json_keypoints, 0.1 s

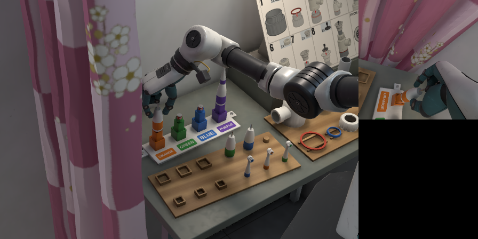R 629 -253 930, 2 1 -100, 70 71 2, 14, tips 13 26 124, 19 65 126, 7 45 69, -10 41 62, -22 41 56. Base. Camera -25 711 1930, 39 -64 -66, -84 -55 4
{"arm": {"points": [626.5, -254.6, 1050.5, 617.1, -265.1, 930.1, 641.0, -240.8, 930.9], "thumb": [12.6, 25.7, 124.1], "index": [19.2, 64.9, 125.6], "middle": [6.9, 44.8, 69.1], "ring": [-9.7, 41.4, 62.4], "little": [-21.9, 40.6, 55.9]}, "base": [0.0, 0.0, 0.000]}

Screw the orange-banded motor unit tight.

{"arm": {"points": [626.8, -254.7, 1050.6, 620.5, -262.0, 930.3, 638.2, -244.1, 930.9], "thumb": [0.5, 32.4, 124.1], "index": [29.9, 58.3, 125.6], "middle": [6.9, 44.7, 68.2], "ring": [-9.8, 41.4, 62.1], "little": [-21.5, 40.6, 55.1]}, "base": [-0.1, -0.1, 0.000]}
